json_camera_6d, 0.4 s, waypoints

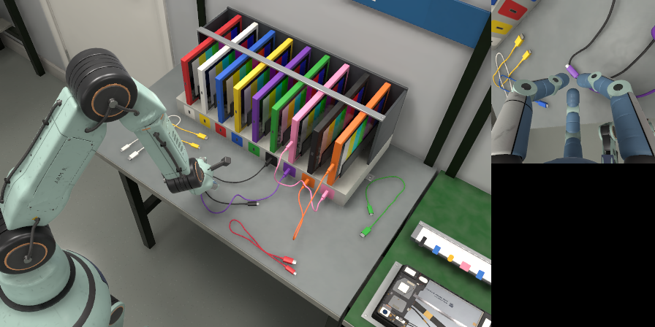R -116 40 1405, 12 5 99, -6 100 -4, 13, tips 0 -15 147, 12 7 146, -13 7 146. Base. Camera 1205, -1 -62 -79
{"arm": {"position": [-0.116, 0.040, 1.405], "rotation": [0.991, 0.054, -0.120, -0.060, 0.997, -0.039], "gripper": 0.013, "thumb": [0.000, -0.015, 0.147], "index": [0.012, 0.007, 0.146], "middle": [-0.013, 0.007, 0.146]}, "base": [0.000, 0.000, 0.000]}

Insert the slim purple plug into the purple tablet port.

{"arm": {"position": [-0.131, 0.051, 1.415], "rotation": [0.978, 0.157, -0.139, -0.134, 0.978, 0.161], "gripper": 0.013, "thumb": [0.000, -0.015, 0.146], "index": [0.013, 0.007, 0.146], "middle": [-0.014, 0.008, 0.146]}, "base": [0.001, 0.000, 0.000]}
